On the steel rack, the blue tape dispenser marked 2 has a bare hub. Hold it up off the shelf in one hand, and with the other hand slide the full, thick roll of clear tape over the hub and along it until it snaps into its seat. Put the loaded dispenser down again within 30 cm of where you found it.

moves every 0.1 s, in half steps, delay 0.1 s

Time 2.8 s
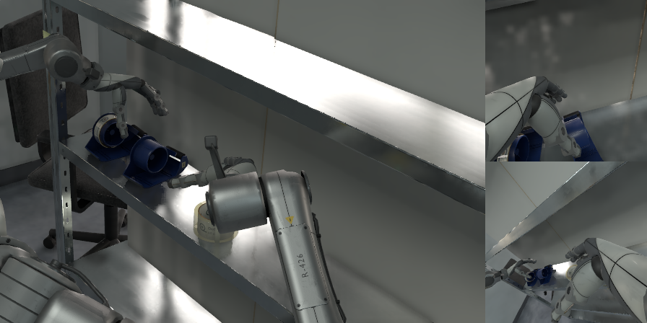C528 R493643518437537568575510565104t509490633i525612635m507613635r489613631e533665397 L455673631544589486434522428099t509506634i525391635m506391635r489391631e333653599

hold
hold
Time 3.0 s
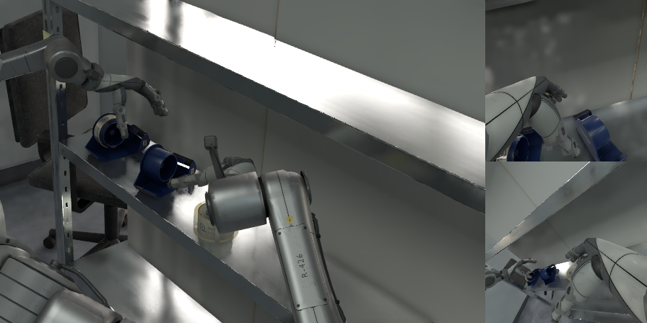C528 R493643518437537568575509565104t509490633i525612635m507613635r489613631e533665397 L455673631544589487434522428099t509506634i525391635m506391635r489391631e333654599

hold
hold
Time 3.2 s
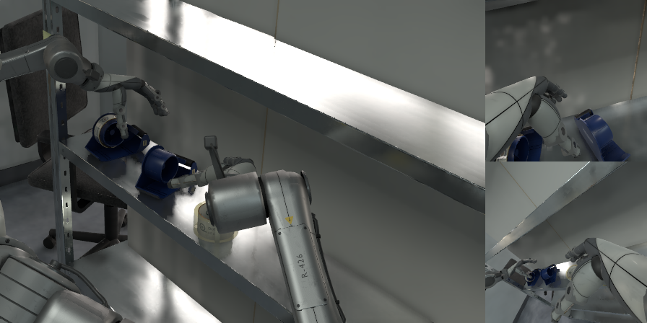C528 R493643518437537568575509565104t509490633i525612635m507613635r489613631e533665397 L455673631544589487434522428099t509506634i525391635m506391635r489391631e333654599

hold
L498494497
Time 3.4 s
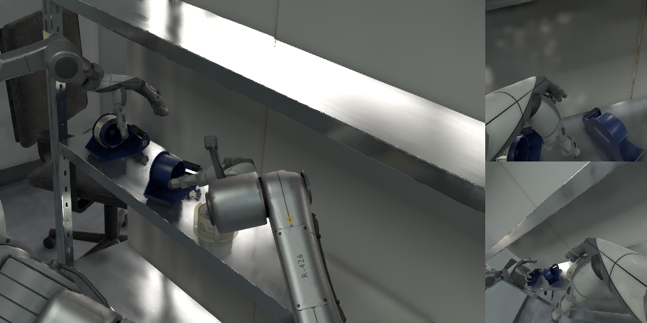C528 R493643518437537568575509565104t509490633i525612635m507613635r489613631e533665397 L455673631544589487434522428099t509506634i525391635m506391635r489391631e333654599

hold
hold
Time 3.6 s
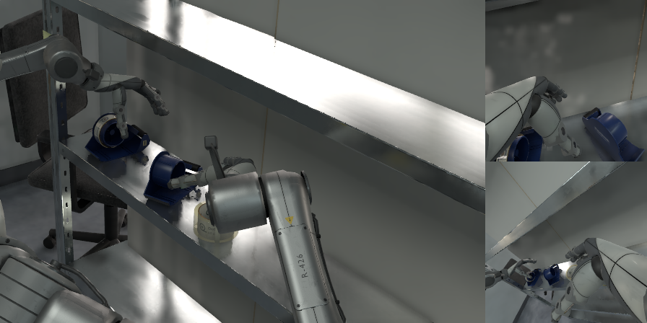C528 R493643518437537568575509565104t509490633i525612635m507613635r489613631e533665397 L455673631545589487434522428099t509506634i525391635m506391635r489391631e333654599

hold
L512490456500490500500
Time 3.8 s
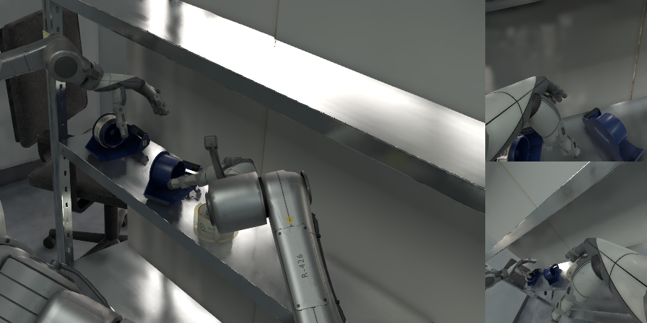C528 R493643518437537568575509565104t509490633i525612635m507613635r489613631e533665397 L454673631545589487434522428099t509506634i525391635m506391635r489391631e333654599

L528486417501478502500
L546494407501470502500e549502516
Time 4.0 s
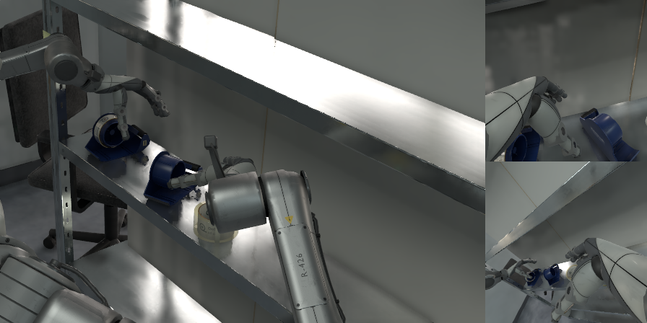C528 R493643518437537568575509565104t509490633i525612635m507613635r489613631e533666397 L456672626545589489437522425099t509506634i525391635m506391635r489391631e333653600

L558506423502470499500
L548512455502478499500
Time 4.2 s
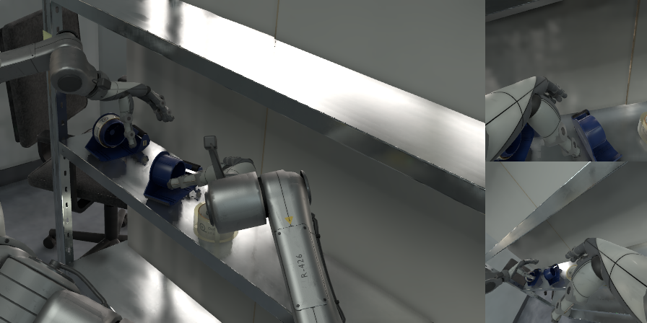C528 R493643518437537568575509565104t509490633i525612635m507613635r489613631e533665397 L461672616546589494446523419099t509506634i525391635m506391635r489391631e337652601

L529508482500488500500
L508504494
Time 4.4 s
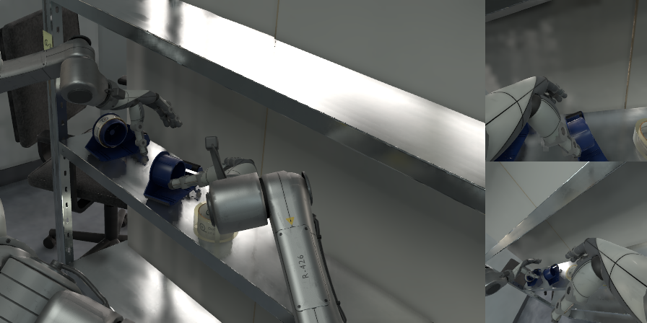C528 R493643518437537568575510565104t509490633i525612635m507613635r489613631e533665397 L466674613546589498452523415099t509506634i525391635m506391635r489391631e344655603

hold
L498498497500500500500
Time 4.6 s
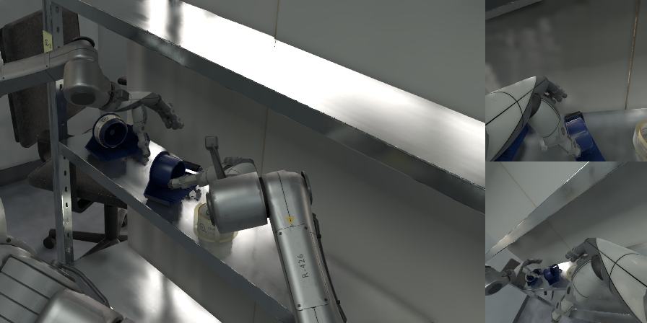C528 R493643518437537568575509565104t509490633i525612635m507613635r489613631e533665397 L467674613546589498453523415099t509506634i525391635m506391635r489391631e346655603

hold
L502502499
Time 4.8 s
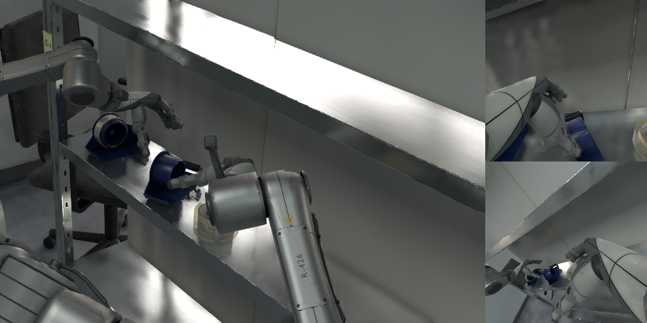C528 R493643518437537568575509565104t509490633i525612635m507613635r489613631e533665397 L467674613546589498453523415099t509506634i525391635m506391635r489391631e346655603

L506526498
L510550497
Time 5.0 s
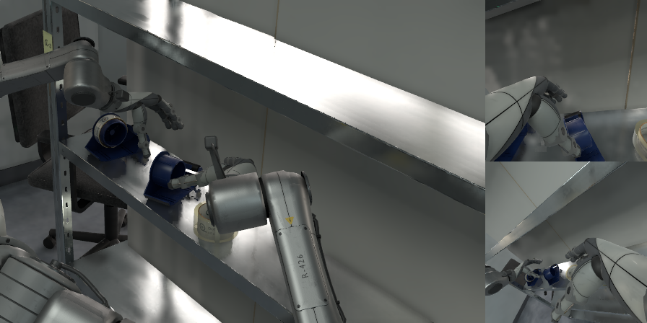C528 R493643518437537568575509565104t509490633i525612635m507613635r489613631e533665397 L467675613546589498453523415099t509506634i525391635m506391635r489391631e347656603

L513562498
L513560498
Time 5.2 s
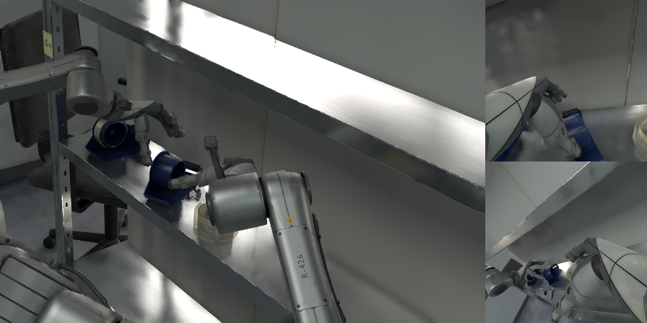C528 R493643518437537568575509565104t509490633i525612635m507613635r489613631e533665397 L469681613546589498453523415099t509506634i525391635m506391635r489391631e347658603

L512554499
L510548497
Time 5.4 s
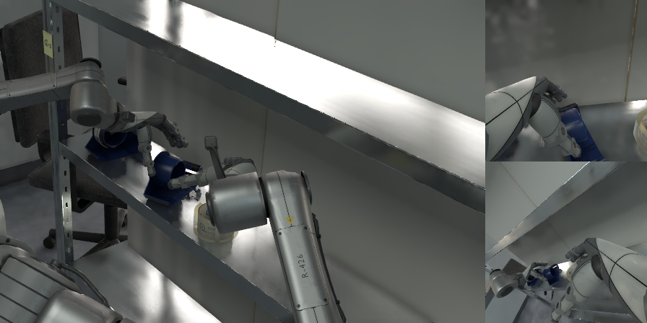C528 R493643518437537568575509565104t509490633i525612635m507613635r489613631e533665397 L471689613546589498453522415099t509506634i525391635m506391635r489391631e349663602

L506532498
L503516498
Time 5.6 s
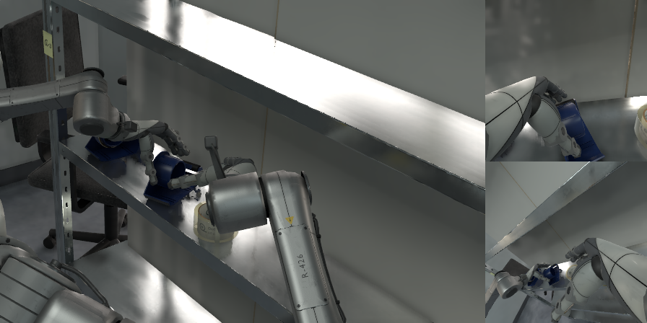C528 R493643518437537568575509565104t509490633i525612635m507613635r489613631e533665397 L471692613546589498453523415099t509506634i525391635m506391635r489391631e349665601

L500504497
hold
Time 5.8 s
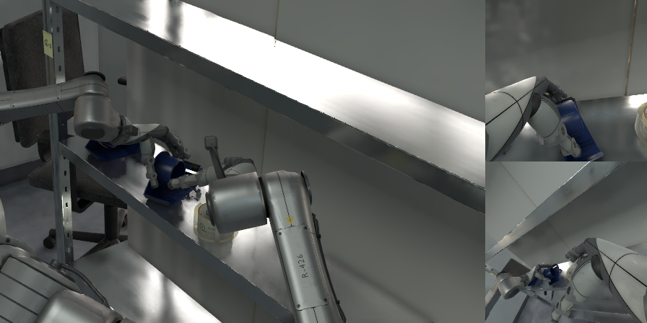C528 R493643518437537568575509565104t509490633i525612635m507613635r489613631e533665397 L472693613546589498453523415099t509506634i525391635m506391635r489391631e349666601

hold
hold
R500506503498494501500 Lt501496500i500504500m500503500r500503500
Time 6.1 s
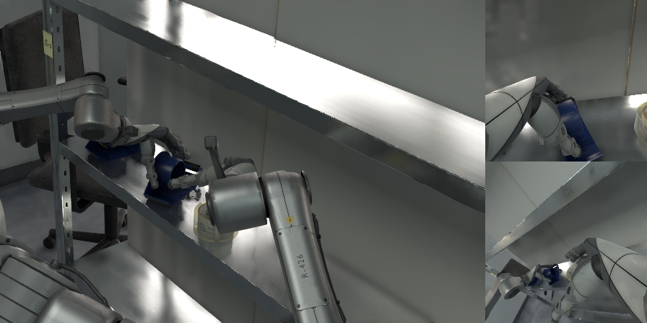C528 R493643518437537568575509565104t509490633i525612635m507613635r489613631e533665397 L472693613546589498453523415099t509506634i525391635m506391635r489391631e349666601

R502512506498490504500 Lt501495500i500505500m500505500r500505500
R503514508496488505500 Lt501495500i500505500m500505500r500505500
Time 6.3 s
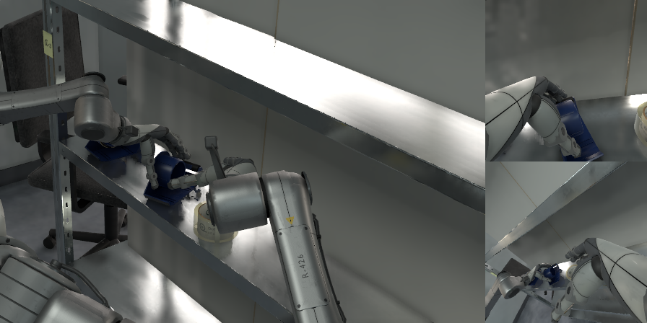C528 R493644518436537567574510566104t509490633i525612635m507613635r489613631e533666397 L472693612546589498453523415098t509506634i525392635m506392635r489391631e349666601

R502514509496486505500 Lt501495500i500505500m500505500r500505500
R499514508496486505500 Lt501495500i500505500m500505500r500505500
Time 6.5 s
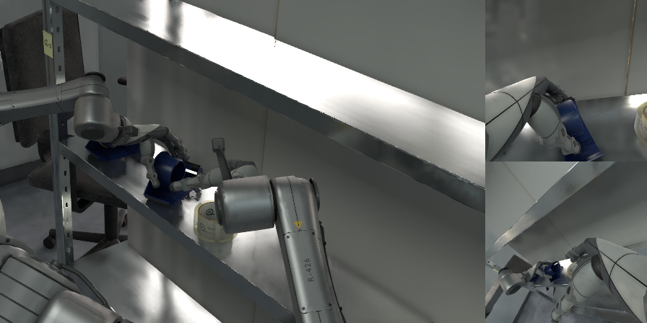C528 R493645519432537564571512569104t509490633i525612635m507613635r489613631e533668398 L472693613546589498453523415090t510502634i524396635m506396635r489395631e349666601

R502514509498486507500 Lt501495500i500505500m500505500r500505500
R502516509496488505500 Lt501495500i500505500m500505500r500505500
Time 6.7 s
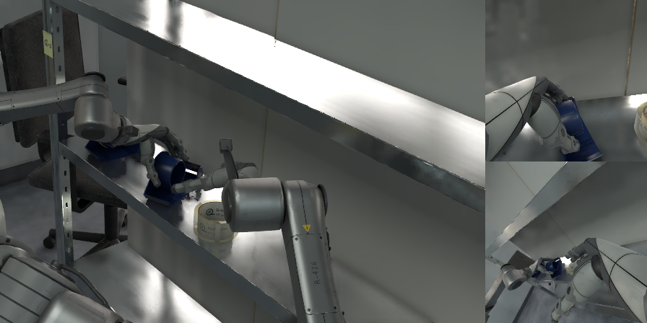C528 R493647520428536559567515573104t509490633i525612635m507613635r489613631e532670399 L472693613546589498453523415084t511499634i524399635m506398635r489397631e349666601

R500516507496488505500 Lt501495500i500505500m500505500r500505500
R500514507496486505500 Lt501495500i500505500m500505500r500505500
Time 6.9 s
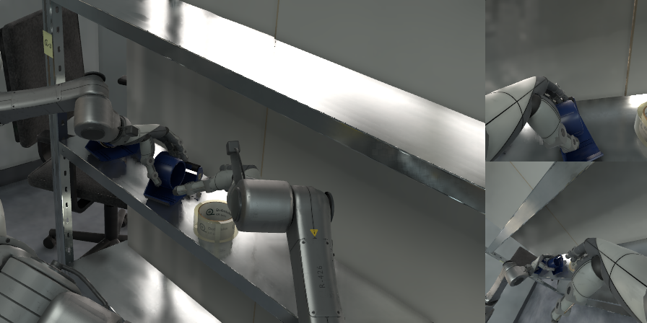C528 R493649521425535555563517575104t509490633i525612635m507613635r489613631e532672401 L472693613546589498453523415078t511496634i524402635m506401635r489400631e349666601

R500514510496486505500 Lt500499500i500505500m500505500r500505500
R500516510496486505500 Lt500501500i500505500m500505500r500501500
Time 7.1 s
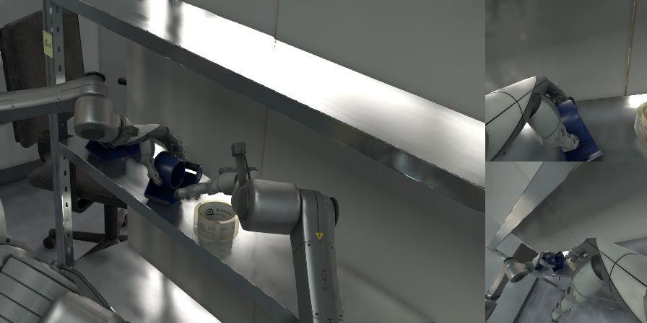C528 R494650521421535551559519578104t509490633i525612635m507613635r489613631e532674403 L472693612546589498453523415072t511493634i524406635m506405635r489403631e349666601

R500516510496488505500 Li501500500m500505500r500499500
R500516507496488505500 Lm500501500
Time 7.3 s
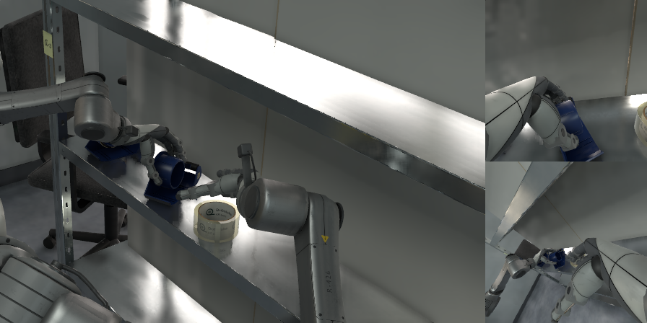C528 R493652523418534547555521581104t509490633i525612635m507613635r489613631e531676405 L472693613546589498453523415071t511494634i524408635m506407635r489405631e349666601

R500514507498488504500 Lt502477499i500511500m500504499r500503500
R499514508496486505500 Lt504455492i498524497m500511498r500506500
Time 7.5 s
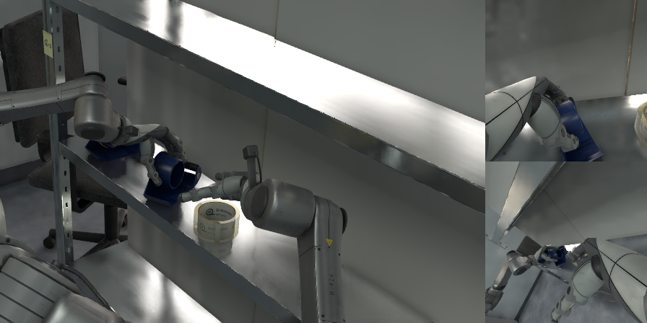C528 R494654523416533542551524583104t509490633i525612635m507613635r489613631e531678407 L472693613546589498453523415071t511495634i525407635m506408635r489403631e349666601

R500514510496488505500 Lt506442483i498533494m500517497r500509500
R500510507498492504500 Lt506445483i498533493m500518496r500509500
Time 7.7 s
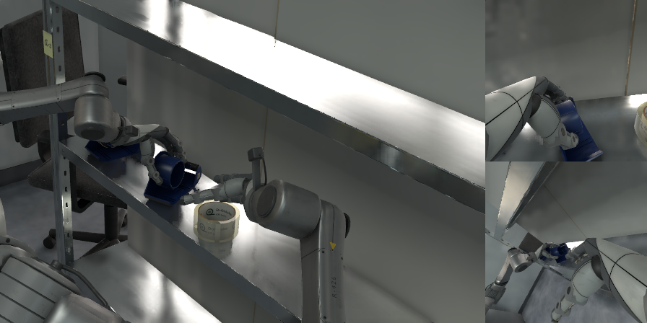C528 R493655524413532538546525585104t509490633i525612635m507613635r489613631e531679410 L472693613546589498453523415066t512491634i525409636m506408635r489405631e349666601

R501506502498496501500 L499498498t506444481i498535492m500521495
R499500498 Lt506444481
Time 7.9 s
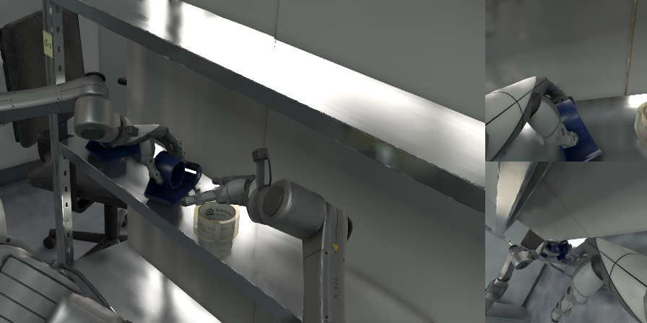C528 R494657525411531535543527586104t509490633i525612635m507613635r489613631e530681411 L472693613546589498453523415065t512489634i525409635m506408635r489406631e349666601

Lt506444481
Lt506444481r499508500
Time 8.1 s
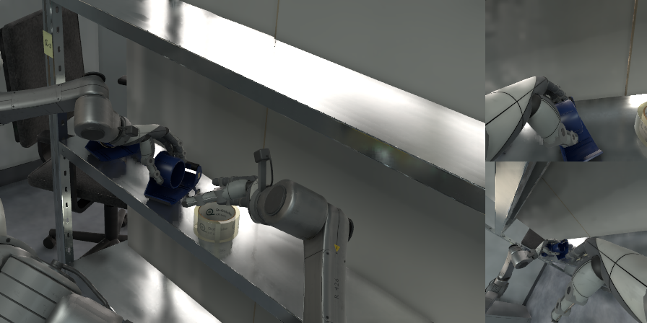C528 R494657525411531534542527586104t509490633i525612635m507613635r489613631e530681412 L472693613546589498453523415065t512489634i526409635m507408635r490406631e349666601

Lt506444481
Lt506444481
Lt506444481
Lt506444481
R498498497 Lt506444481
Lt506444481
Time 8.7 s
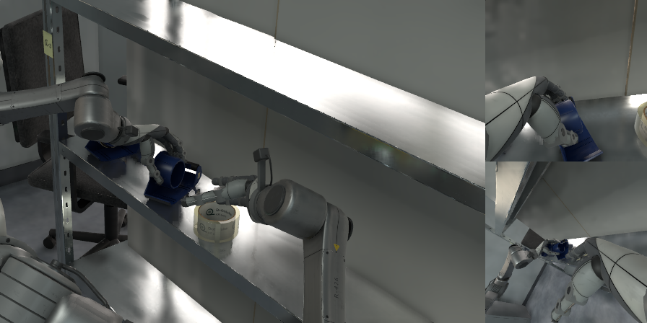C528 R494657525411531534542527586104t509490633i525612635m507613635r489613631e530681412 L472693613546589498453523415065t512489634i526409635m507408635r490406631e349666601

R499498496 Lt505444481
Lt505444481
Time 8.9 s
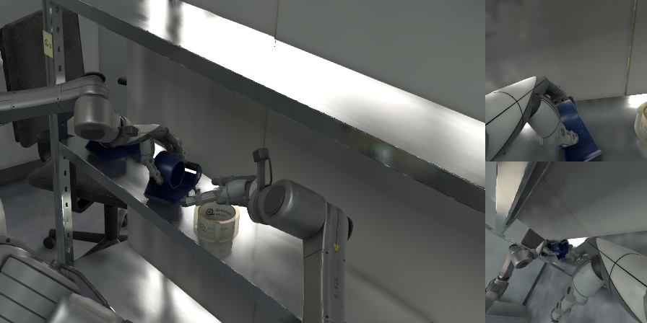C528 R493657525411531534542527586104t509490633i525612635m507613635r489613631e530681412 L472693613546589498453523415065t512489634i526409635m507408635r490406631e349666601

Lt505444481
R498502501500498500500 L496486495t505444481
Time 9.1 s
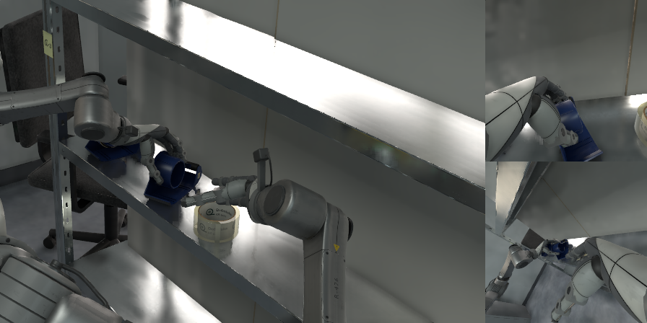C528 R494657525411531534542527586104t509490633i525612635m507613635r489613631e530681411 L472693613546589498453523415065t512489634i526409635m507408635r490406631e349666601

R498506504500492503500 L492464493t505444481
R499510506498490504500 L489446488500502500500t505444481
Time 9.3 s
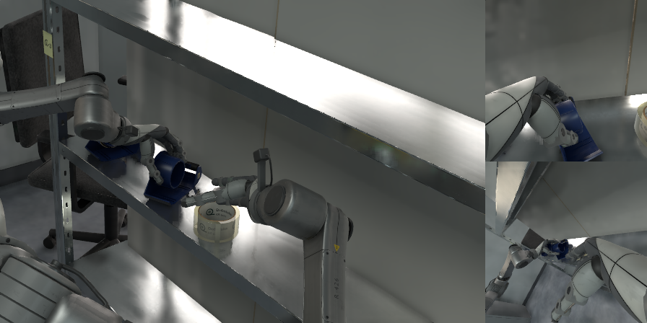C528 R494657525411531534542527586104t509490633i525612635m507613635r489613631e530681412 L471693612546589498453523415065t512489634i526409635m507408635r490406631e349666601

R499512506496488505500 L489444481497504500500t505444481
R499514508496488505500 L486452471493510500500t505444481e497482502
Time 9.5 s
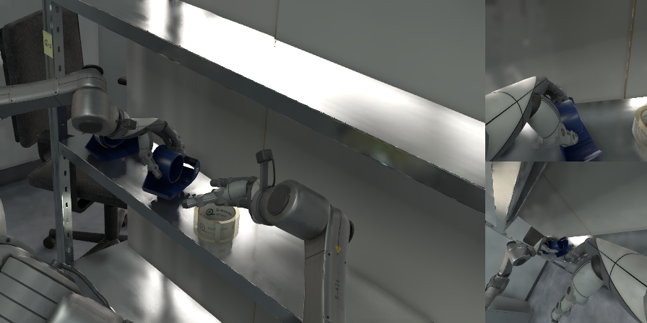C528 R493658526409530530538529588104t509490633i525612635m507613635r489613631e530682414 L471688611546589498453523415065t512489634i526409635m507408635r489406631e349663602

R500516510496486505500 L485464456486516501500t505444481
R500518510496486505500 L484474445481522501500t505444481m500521496
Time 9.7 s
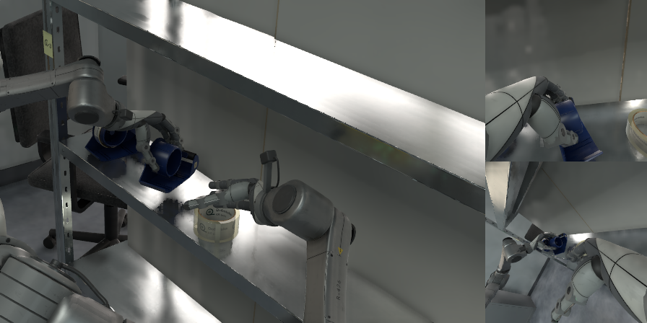C528 R493660527407528525534531589104t509490633i525612635m507613635r489613631e530683416 L469683609546588494450521416065t512489634i526409635m507408635r489406631e348660602

R498518511496486505500 L485480436477528502500t505444481
R498518511496486505500 L486484431474530502500t505444482
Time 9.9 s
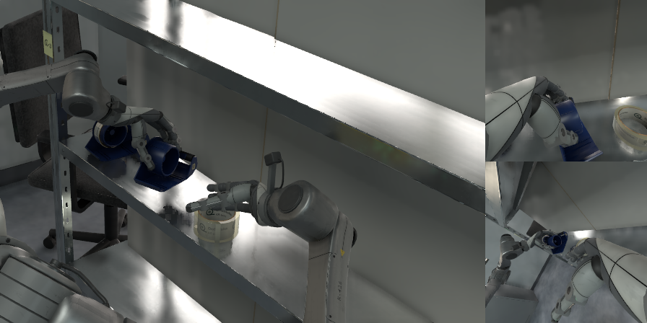C528 R493662528406527520528533590104t509490633i525612635m507613635r489613631e529684419 L468680603545588485444515418065t512489634i526409635m507408635r489406631e346659602

R498518511495484506500 L488486429474532502500t505444481
R500520510494484505500 L490486428474532502500t505444481
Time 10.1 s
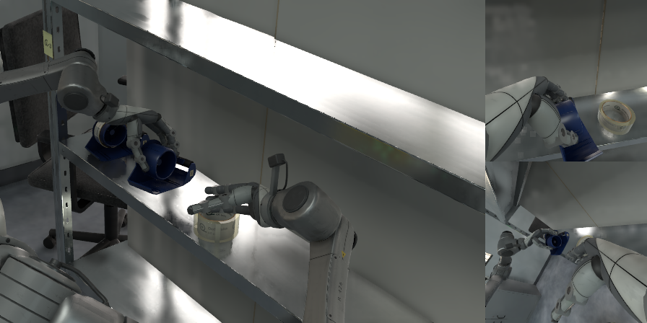C528 R493663529404525515523534591104t509490633i525612635m507613635r489613631e529685422 L466679595542587473436507424065t512490634i526409635m507408635r489406631e345659602

R498520511495486504500 L490486428474532502500t505444481
R498518511496486505500 L491486427474530502500t505444481
